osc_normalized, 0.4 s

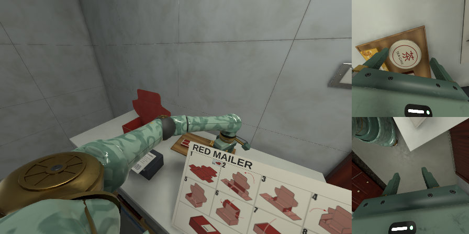R 366 -288 1079, -1 0 -100, 100 1 -1, 58. L 606 242 849, -1 0 -100, -98 18 1, 110. Base. Head 50 30. Camera 152 69 1332, 56 66 -50, 76 -65 0

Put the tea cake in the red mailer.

[0.000, 0.000, 0.000, 0.000, 0.000, 0.000, -0.06, 0.041, 0.034, -0.025, -0.001, 0.001, -0.269, -1.00, 0.000, 0.000, 0.000, 0.000, 0.000]
